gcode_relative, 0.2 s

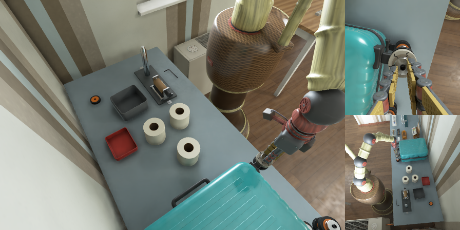R 276 605 220, 0 0 -100, -88 -47 0, 16. Base. Camera 652 736 828, -17 -54 -83, -95 32 -2

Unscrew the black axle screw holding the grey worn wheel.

G91 G1 X2.3 Y0.5 Z0.2 A-0.1 B0.0 C-25.8 S15.6
